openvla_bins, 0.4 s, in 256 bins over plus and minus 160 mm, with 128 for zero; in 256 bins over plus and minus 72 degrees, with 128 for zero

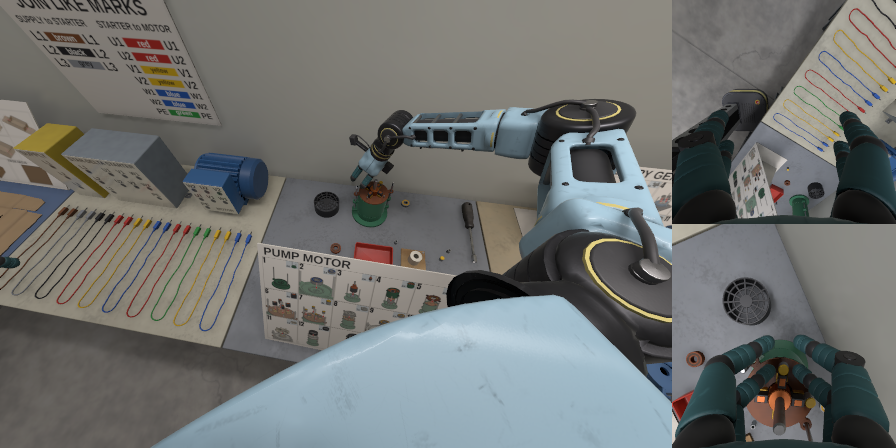R 80 -146 737, -27 33 90, 54 -72 43, 19, tips 18 -17 131, 19 18 131, -19 17 131, -19 -18 131. L -495 116 319, 0 54 84, -44 -76 49, 112, tips 19 66 131, 19 -66 131, -19 -66 131, -19 66 131. Base. Head -26 57. Camera 685, 0 -54 -84

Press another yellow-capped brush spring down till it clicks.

128 126 124 128 128 128 43 128 128 128 128 128 128 128 128 128 128 128 128 128 128 128 128 128 128 255 128 128 128 128 128 128 128 128 128 128 128 128 128 128 128 128 128
